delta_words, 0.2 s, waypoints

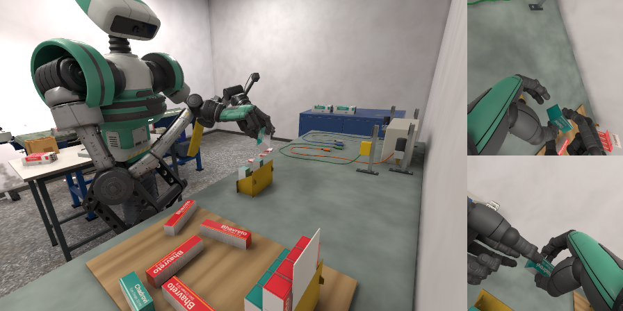R 80 173 681, 61 79 -6, 73 -59 -34, 24, tips 15 28 124, 23 67 125, 7 67 125, -10 42 56, -22 42 51. L 88 168 727, 2 26 -97, -73 -65 -19, 47, tips 15 -16 125, 24 -78 125, 6 -78 125, -10 -40 66, -22 -39 59. Base. Camera 376, -2 33 94, 100 5 0

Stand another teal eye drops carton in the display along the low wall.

R right 0 tipaway 0 close 15t501508498i500495499m500497499r500499501l501500500 L right 2 down 6 near 19 tipnear 1 ccw 1 tipleft 1 close 1t500499500i500501500m500501500r500500500l500500500 B500500500
